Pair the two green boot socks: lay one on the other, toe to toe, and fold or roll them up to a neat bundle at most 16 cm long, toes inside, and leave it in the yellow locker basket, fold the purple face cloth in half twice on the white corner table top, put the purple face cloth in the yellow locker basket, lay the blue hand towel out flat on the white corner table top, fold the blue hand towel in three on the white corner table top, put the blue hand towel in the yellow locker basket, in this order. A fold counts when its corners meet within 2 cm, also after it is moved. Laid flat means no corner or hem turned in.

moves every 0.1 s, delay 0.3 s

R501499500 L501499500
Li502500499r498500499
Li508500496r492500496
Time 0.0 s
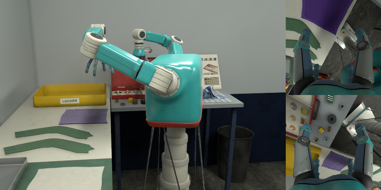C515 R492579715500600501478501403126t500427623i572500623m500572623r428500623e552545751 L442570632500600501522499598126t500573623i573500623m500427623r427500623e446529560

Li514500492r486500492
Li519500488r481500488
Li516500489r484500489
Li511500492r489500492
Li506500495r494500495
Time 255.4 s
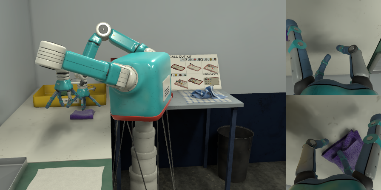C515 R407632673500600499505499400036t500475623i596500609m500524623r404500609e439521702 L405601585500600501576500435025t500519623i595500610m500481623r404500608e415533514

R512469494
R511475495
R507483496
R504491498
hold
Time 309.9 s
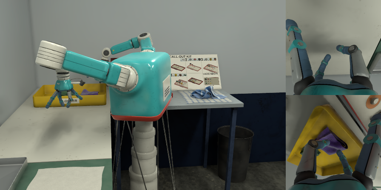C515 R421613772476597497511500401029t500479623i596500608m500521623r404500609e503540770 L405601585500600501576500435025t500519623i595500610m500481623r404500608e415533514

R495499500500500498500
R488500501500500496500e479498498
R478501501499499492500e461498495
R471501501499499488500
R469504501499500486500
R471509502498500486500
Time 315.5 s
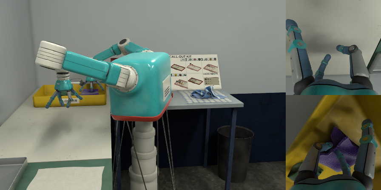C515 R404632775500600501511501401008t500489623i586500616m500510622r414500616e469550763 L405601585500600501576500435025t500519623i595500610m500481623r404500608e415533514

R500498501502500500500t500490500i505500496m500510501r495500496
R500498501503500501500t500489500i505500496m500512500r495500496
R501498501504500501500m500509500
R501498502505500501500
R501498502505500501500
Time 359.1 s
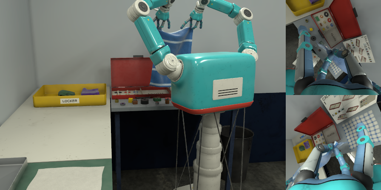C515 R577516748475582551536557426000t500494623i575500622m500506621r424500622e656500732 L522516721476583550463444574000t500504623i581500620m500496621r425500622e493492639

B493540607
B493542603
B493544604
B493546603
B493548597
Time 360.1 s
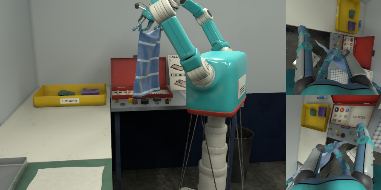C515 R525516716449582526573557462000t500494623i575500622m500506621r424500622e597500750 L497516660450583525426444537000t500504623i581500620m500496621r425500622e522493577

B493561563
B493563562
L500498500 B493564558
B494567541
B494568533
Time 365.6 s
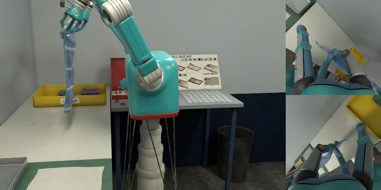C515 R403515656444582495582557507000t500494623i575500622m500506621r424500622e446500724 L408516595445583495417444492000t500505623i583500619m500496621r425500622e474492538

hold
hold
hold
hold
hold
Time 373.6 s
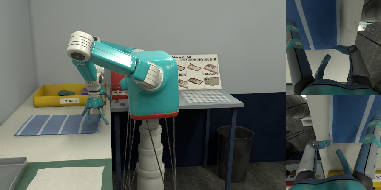C515 R433626660500600500419500558025t500480623i597500608m500519623r404500608e419543724 L438626596500600500570500571025t500519624i596500609m500480623r408500612e437527539

R503494500500473500500 L503495500500527500500
R502496501500482500500e501496500 L502496500500517500500
R501498500500491500500 L501497500500508500500
hold
R501499500
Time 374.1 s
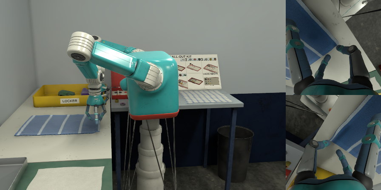C515 R434623660500600500400500499025t500480623i597500608m500519623r404500608e419542725 L440623596500600500599500516025t500519624i596500609m500480623r408500612e438527537

hold
R501499500 L501500500
R500503499 L501504500
R499508499 L502509501e495504506
R497515498499500501500 L502516501e492509508
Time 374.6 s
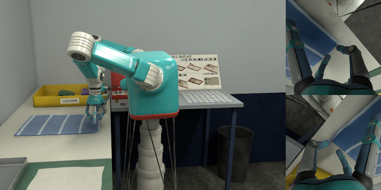C515 R434623660500600500400500491025t500480623i597500608m500519623r404500608e419541725 L440623596500600500600500508025t500519624i596500609m500480623r408500612e438527537

R496520498 L502522501e490515509
R498521498500500500500 L502523501
R499517499 L501519500
R500512500 L501513500
R501507500 L501507500
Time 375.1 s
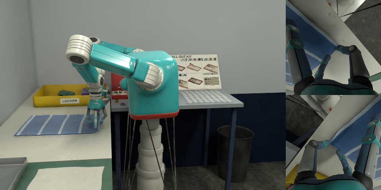C515 R433629659500600499400500491025t500480623i597500608m500519623r404500608e418546723 L440630597500600500600500509025t500519624i596500609m500480623r408500612e435532540

R501503500 L501503500
R501500500
hold
hold
R501499500
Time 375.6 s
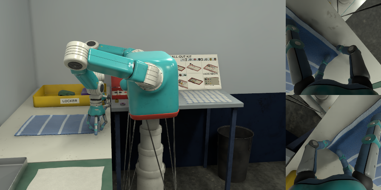C515 R433636659500600500400500491025t500480623i597500608m500519623r404500608e416550722 L441637597500600500600500509025t500519624i596500609m500480623r408500612e432537541

R501500500 L501500500
R501502500 L501501500
R500502500 L501501500
R500502500 L500501500
R501502500 L500501500
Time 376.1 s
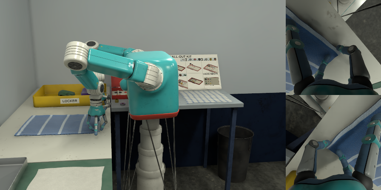C515 R433636659500600500400500491025t500480623i597500608m500519623r404500608e416551722 L441637597500600500600500509025t500519624i596500609m500480623r408500612e432537541

R501502500 L501502500
R501502500 L501502500
R501502500 Lm500499501
Rm500499500
Rt500509496i498500501m500488495r502500502 Lt500494499m500503501
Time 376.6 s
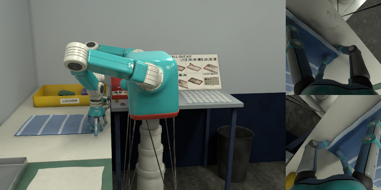C515 R433638659500600500400500491025t500480623i597500608m500519623r404500608e416552722 L440638597500600500600500509024t500519624i596500609m500481622r408500612e432538542

R501502500t500519489i496500503m500474484r505500504 Lt500494500
Rt500527481i495500504m500465472
R501500500t500521485i495500504m500472476r505500504 L502501500t500495500m500503501
R501499500i495500504m500475479r505500504 Lt500495500m500503501
R501500500t500518488i495500504r505500504 Lt500494500
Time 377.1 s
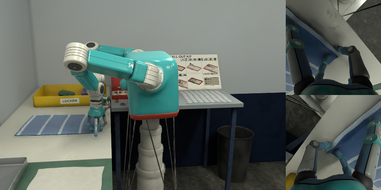C515 R433639659500600500400500491007t500488619i594500610m500509618r405500610e416553721 L440638597500600500600500509017t500515623i596500609m500484622r408500612e432538542

R501501500t500518487i494500504r506500504 Lt500495500m500503501
R500502500t500520486i494500504m500473477r506500504 Lt500494499m500503501
R500502500t500521485i494500504m500472477r506500504 L501502500t500493499m500498501
R501502500i494500503r506500503 L501502500t500493499
Ri494500503m500472476r505500503 Lt500493496m500506497
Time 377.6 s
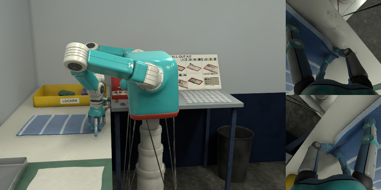C515 R433640659500600500400500491001t500492618i588500615m500506617r413500616e416553721 L440638597500600500600500509007t500509624i596500609m500489622r408500612e432538542

R500502500t500521484i494500503m500471475r504500502 L501501499t500483488i497500503m500523486r498500498
Rt500522484i494500503r504500502 Lt500474477i495500504m500535471r501500501
R500501500 Lt500471473i495500504m500537465r503500503
Rt500522483i494500503 Lt500472474i495500504m500537466r504500503
Rr503500501 Li495500504r504500503
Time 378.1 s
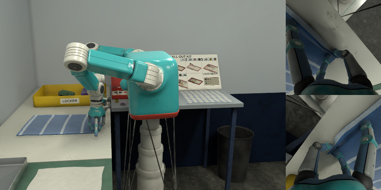C515 R433639659500600499400500491000t500492619i583500618m500506618r420500620e416553721 L440638597500600500600500509001t500505624i596500609m500490621r408500612e432538542

Ri495500503m500470473 Lt500472475i495500504r504500503
L501500500i494500504m500536467
Ri495500503 Li495500503
R500501501
R499497501i496500502 L499496499i496500502
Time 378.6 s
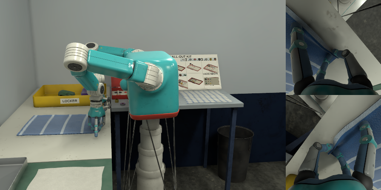C515 R433639659500600499400500491000t500493620i581500619m500506618r423500621e416553721 L441639597500600500600500509000t500504623i588500616m500491621r413500616e432539542

R497492501 L497491499500499499500i495500503
R493485500 L493484499
R491480500i498500501 L492480499i496500502
R493481500m500470472 L493482500i498500501
R496487500 L496488500
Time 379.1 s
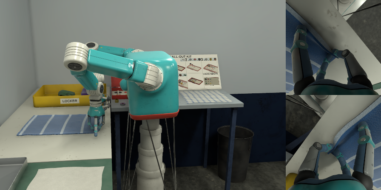C515 R432638659500600500400500491000t500492620i578500621m500506619r424500621e416552722 L440637597501600500600499509000t500504623i582500619m500491621r415500618e432537541

R498494500i499500500 L498493500i499500500
R499497500
Li498500501
Li498500501
R500498500 L500498500
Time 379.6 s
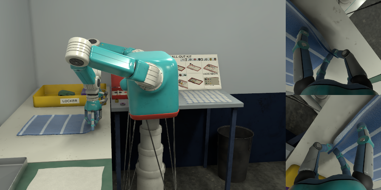C515 R429631659500600500400500491000t500492620i576500622m500506619r424500621e418547724 L437630597501600500600499509000t500504623i578500621m500491621r415500618e435533538

R495495499 L495495499
R488491498 L488491498
R478485497 L477484497
R468479497500499500500 L468479497
R460479496e502490499 L461478496e505494495
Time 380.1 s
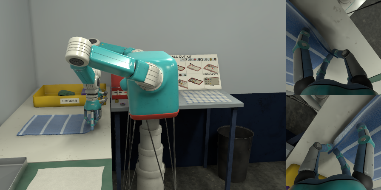C515 R428630659500600500400500491000t500492620i575500622m500506619r424500621e418547724 L435629596501600500600499509000t500504623i576500622m500491621r415500618e436532538

R457482496 L457482496
R456490496500500501500 L455490496
R454498496 L455498496
R455507496 L457507496
R458514496 L459514496499500501500
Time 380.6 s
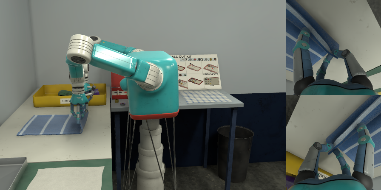C515 R410621657500600500400500490000t500492620i575500622m500506619r424500621e419543724 L417620594501600500600499509000t500504623i576500622m500491621r415500618e438530535

R465520497 L465520497e488521513
R472522497 L471522497e489521513
R480522498 L479521498e492519509
R486519498 L486518498e494517506
R491513499 L492513499e496511505
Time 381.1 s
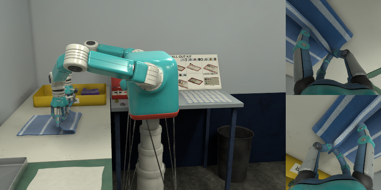C515 R387626655500600500400500490000t500492620i575500622m500506619r424500621e415551718 L394625592501600500600499509000t500504623i576500622m500491621r415500618e432540539

R494508500 L495509500
R496503500 L496503500t500479483i505500497m500530478r497500498
R497500500t500520484m500472475 L497500499t500495495i512500493m500512494r496500497
R497498499t500516489m500477483r501500501 L497499499500500500500t500507500i515500491m500498502r491500493
R497498499t500514491m500480486 L498499500t500508500i515500490m500494502
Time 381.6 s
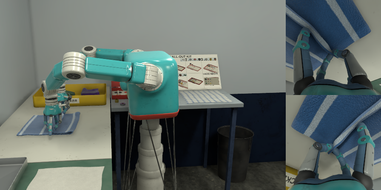C515 R379635654500600500400500490000t500492620i575500622m500506619r424500621e414558713 L387634591500600500600500509000t500504623i576500622m500491621r415500618e429548543

R497498500t500509494i505500498m500486491r495500498 L498498500t500510500i511500491m500489503r493500494
R498498500t500499500i512500494m500500499r488500494 L497498500t500506500m500492502r494500495
R498498500t500490503i518500489m500512504r485500491 L497498500t500506500i504500497m500493500r497500497
R497499500t500489503m500514504r487500492 L497498500i501500499m500496500r497500497
Rt500489503i511500491m500514504 Li501500500r498500498
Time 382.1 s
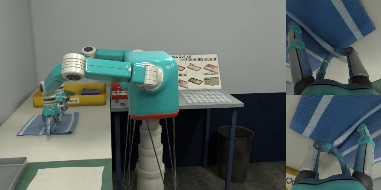C515 R377635654500600500400500490001t500492620i576500622m500506619r424500622e414559712 L385635591500600500600500509012t500513623i593500611m500488623r408500612e429549543

Rt500496501i506500495m500507502 Lr498500498
Rm500502501r494500495
R501498500m500499500
R501497500 L500497500
R499493500 L499493500
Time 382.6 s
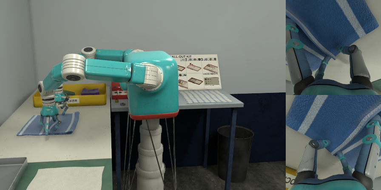C515 R375636654500600500400500490027t500480624i595500610m500520623r408500612e414559711 L383635591500600500600500509025t500519623i597500608m500481623r405500609e429549544

R498488500500501500500 L498487500501499500500
R496484500500504500500 L496484499501496500500
R495484499500510500500 L494485499500490500500
R494492500500524500500 L493492499499476500500
R495501500500537500500e500496495 L494500499499463500500
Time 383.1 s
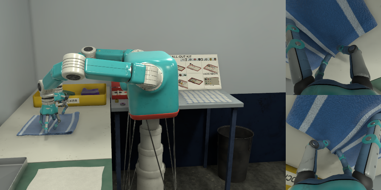C515 R375633654500600500400500491025t500480624i596500608m500519623r404500609e414558711 L383632591500600500600500510025t500519623i597500608m500481623r404500608e429548544

R496505500501541500500e500499494 L495505499500459500500
R496503499501540500500e499501493 L495505500500461501500
R496502499500540499500e499501494 L495502500500461501500e498497509
R494499500500540500500 L494498500500460501500
R493496500500539500500 L493495499500460500500
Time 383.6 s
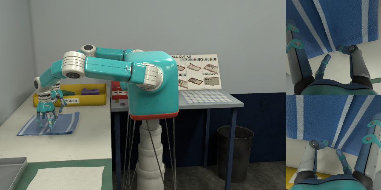C515 R372631654499600500408499538025t500480624i596500608m500519623r404500608e414556709 L379630590501600500583499555025t500519623i597500608m500481623r404500608e428547546

R494495499500540500500 L493495499500460500500
R493494499501539500500 L492494499500461501500
R493493500501539500500 L492494499499461501500
R493493500500540500500 L492494499499461500500
R493493500500540500500 L493494500500461500500e499496512
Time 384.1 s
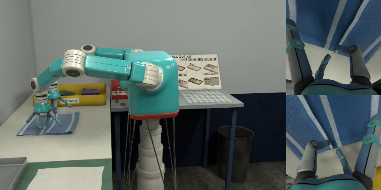C515 R368631653500600500459500591025t500480624i596500608m500519623r404500608e413555706 L375630590500600501524499597025t500519623i597500608m500481623r404500608e428546550

R494494499500539499500 L493494499500461500500
R494493499501539500500 L492493499500460501500
R493493500501540500500 L492494499500459501500
R492493500500541500500 L492493499500459500500
R492493499500540500500 L492493499499461500500
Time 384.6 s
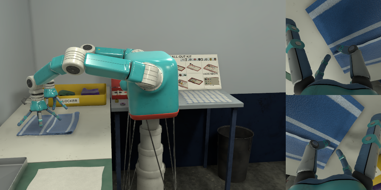C515 R364628653500600500531500595025t500480624i596500608m500519623r404500608e413554702 L370627590500600500453500588025t500519623i597500608m500481623r404500608e427544555

R492493499501539500500 L491493500499462500500
R492493500501537500500 L490492499500464501500
R492493500500534500500 L491493499500466501500
R495494500500526500500 L493494499500473500500
R497496499500517500500 L497496500500482500500
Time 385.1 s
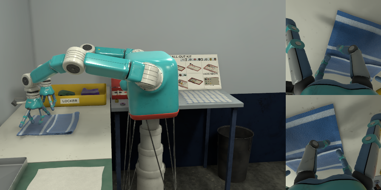C515 R360625653500600500587500549025t500480624i596500608m500519623r404500608e414554698 L365625589500600500405500533025t500519623i597500608m500481623r404500608e427545560

R499497499500509500500 L499497500500492500500
L500498500
hold
hold
B501500500
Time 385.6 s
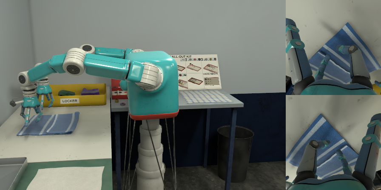C515 R357623652500600500600500509025t500480624i596500608m500519623r404500608e414554694 L362623589500600500400500491025t500519623i597500608m500481623r404500608e426546563

B510500499
B524500499
B536500499
B539500497
B533500497
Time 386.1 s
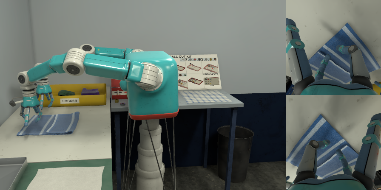C515 R356622652500600500600500509025t500480624i596500608m500519623r404500608e412554694 L361622589500600500400500491025t500519623i597500608m500481623r404500608e424547563

B519500496
hold
hold
R501498500
hold
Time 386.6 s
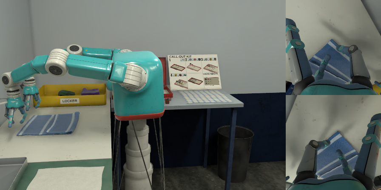C515 R338623651500600500600500509025t500480624i596500608m500519623r404500608e396554693 L343623587500600500400500491025t500519623i597500608m500481623r404500608e408546562

hold
hold
hold
hold
R501504501 L502503500 B500500500
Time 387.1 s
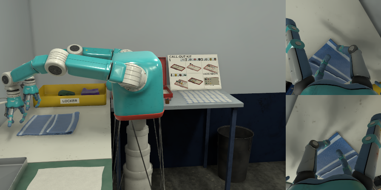C515 R338623651500600500600500508025t500480624i596500608m500519623r404500608e396554693 L343623588500600500400500492025t500519623i597500608m500481623r404500608e407547562

R502510501 L503509501501501500500
R503518501500501500500 L504516501
R503523502500502500500 L505522502500501500500
R503523502 L505523502
R502520501 L503519501
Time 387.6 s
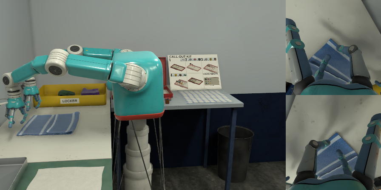C515 R339625652500600500600500508025t500480624i596500608m500519623r404500608e396555693 L344625588500600500400500492025t500519623i597500608m500481623r404500608e407547561

R501514500 L502513500
R501508500 L501508500
R501503500 L501503500
hold
hold
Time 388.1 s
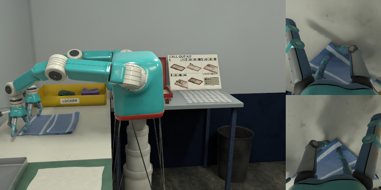C515 R339637652500600500600500507025t500480624i596500608m500519623r404500608e395562693 L345636588500600500400500493025t500519623i597500608m500481623r404500608e406554562

Rm500502501
hold
L500500500
R501501500 L500501500
R501502500 L501502500
L501502500
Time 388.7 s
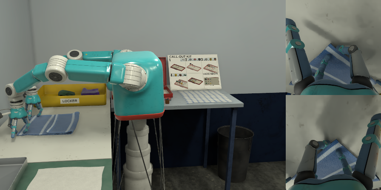C515 R339637652500600500600500507024t500480624i596500608m500518623r404500608e395562693 L345637588500600500400500493025t500519623i597500608m500481623r404500608e406554562

Rm500503502 L501503500
hold
Rm500504502 L500502500
R500502500t500505500m500499502 Lt500496500m500503500
Rt500506500m500497501
Rt500506500 Lt500495500
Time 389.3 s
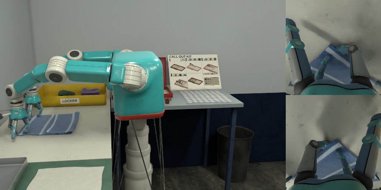C515 R339637652500600500600500507024t500480624i596500608m500518622r404500608e395562693 L345638588500600500400500493024t500519623i597500608m500482623r404500608e406555562

R500503500t500506500m500496501 L500502500t500495500m500503501
Rt500506500m500497501 Lt500495500
Rt500506499m500497501 L501502500t500495500m500502501
Rt500507499m500502501 Lt500495500m500503501
Rt500507499 L500503500t500495500m500503501
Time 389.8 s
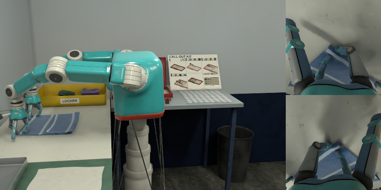C515 R339637652500600500600500507012t500487624i596500608m500513622r404500608e395563692 L345638588500600500400500493014t500513623i597500608m500486622r404500608e406555562

R501502500 Lt500494500
Rt500507499 L500502500t500494499m500497501
Rt500507499 Lt500493499
Rt500507496m500494498 Lt500493499
Rt500519486i498500502m500477486r502500502 Lt500493499
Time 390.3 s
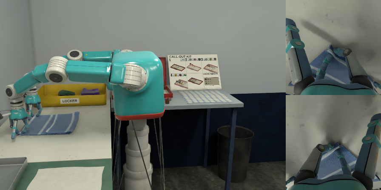C515 R339637652500600500600500507006t500493624i596500608m500513622r404500608e395562693 L345638588500600500400500493005t500509624i597500608m500490622r404500608e406555562

Rt500527476i495500504m500465472r505500504 Lt500493495m500507497r500500501
Rt500529473i494500505m500463467r507500505 L502503500t500481486i497500502m500524485r503500503
Rt500528474i495500504r506500505 Lt500473475i495500505m500536470r505500504
R500502501i495500504r505500504 Lt500470473m500537467r507500506
Rt500528475i495500504m500464468r506500504 Li495500504r507500505
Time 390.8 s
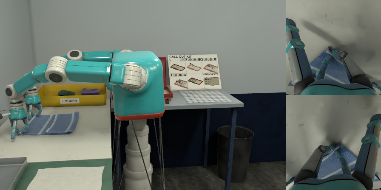C515 R339638652500600500600500507000t500498623i595500610m500511621r405500610e395562693 L345638588500600500400500493002t500503624i597500608m500487622r404500608e406555562

Ri494500504 L501502500i495500504r505500503
Rr505500503 Li495500504r504500503
Rr506500503 L501503500i494500504r506500503
R500503500i496500502r506500503 Li494500504r506500503
Ri495500503r506500503 Li496500502r504500502
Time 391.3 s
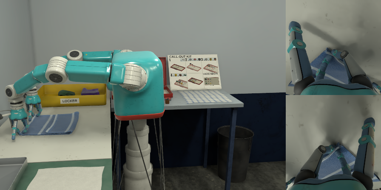C515 R339638652500600500600500507000t500498622i587500616m500511621r415500617e395563693 L345638588500600500400500493000t500502623i590500614m500488621r413500616e406555562

Rr505500503 Li496500502r505500502
Ri496500502r504500502 Li496500502r506500503
Li495500503
Li495500502
R501502501i498500501 L501502500
